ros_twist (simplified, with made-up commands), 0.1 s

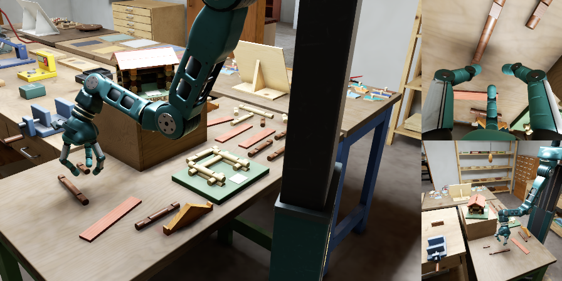R 509 -6 85, -1 -1 -100, -52 -85 1, 44, tips 0 -30 152, 26 15 153, -26 15 152. Base. Camera -189 755 648, 34 -83 -44, -92 -38 1

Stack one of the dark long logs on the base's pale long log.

twist: {linear: {x: 0.120, y: 0.029, z: -0.059}, angular: {x: 0.01, y: 0.01, z: 0.21}}
gripper: {position: 0.043}
thumb: {thumb_x: 0.000, thumb_y: 0.000, thumb_z: 0.000}
index: {index_x: 0.000, index_y: 0.000, index_z: 0.000}
middle: {middle_x: 0.000, middle_y: 0.000, middle_z: 0.000}
cmd_vel: {linear: {x: 0.000, y: 0.000}, angular: {z: 0.00}}
